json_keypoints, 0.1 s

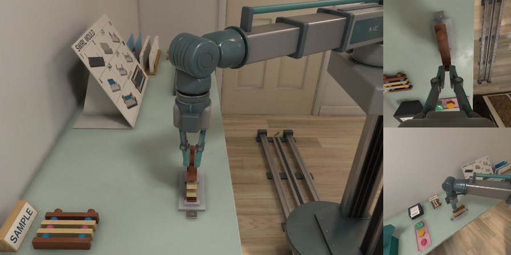R 645 481 124, 0 0 -100, -99 13 0, 10. Camera 649 1088 554, 0 -86 -50, -100 0 1
{"arm": {"points": [645.0, 480.2, 243.7, 660.2, 478.5, 123.8, 630.2, 482.5, 123.7]}}

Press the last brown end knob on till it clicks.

{"arm": {"points": [645.0, 480.3, 243.7, 655.1, 479.2, 123.7, 635.2, 481.9, 123.7]}}
